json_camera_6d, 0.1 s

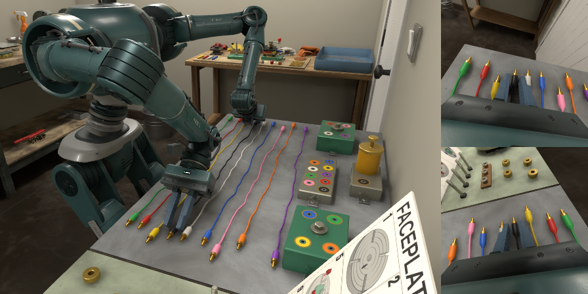R -98 161 726, -28 88 -39, -93 -16 32, 20. L 129 -101 1267, 29 23 93, 93 15 -33, 20. Base. Camera 484, 0 -90 -44
{"right": {"position": [-0.098, 0.161, 0.726], "rotation": [-0.222, -0.453, -0.864, -0.934, -0.155, 0.321], "gripper": 0.020}, "left": {"position": [0.129, -0.101, 1.267], "rotation": [0.216, -0.962, 0.166, 0.932, 0.152, -0.329], "gripper": 0.020}, "base": [0.000, 0.000, 0.000]}

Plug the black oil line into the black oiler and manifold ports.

{"right": {"position": [-0.098, 0.169, 0.730], "rotation": [-0.223, -0.452, -0.864, -0.934, -0.154, 0.321], "gripper": 0.019}, "left": {"position": [0.129, -0.094, 1.270], "rotation": [0.216, -0.962, 0.167, 0.932, 0.152, -0.330], "gripper": 0.020}, "base": [0.000, 0.000, 0.000]}
